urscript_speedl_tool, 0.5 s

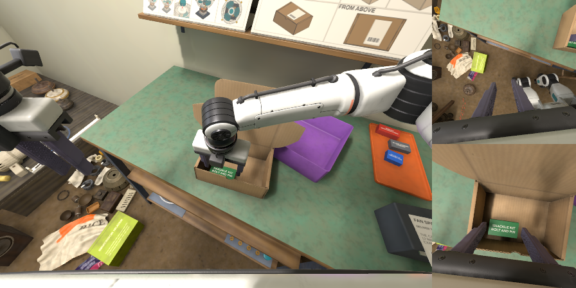R 22 462 273, 6 98 20, 95 0 -31, 91. L -302 316 184, 0 100 0, 100 0 1, 39. Base. Head 0 52. Camera 515, 0 78 62, 100 0 0

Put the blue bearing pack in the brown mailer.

speedl(in_tool([0.035, 0.139, -0.129, -0.01, -0.07, 0.06]), a=5) # right
rq_move(74) # right
speedl(in_tool([0.000, 0.000, 0.000, 0.00, 0.00, 0.00]), a=5) # left
rq_move(176) # left
set_base([0.000, 0.000, 0.000])
set_head([0.00, 0.00])
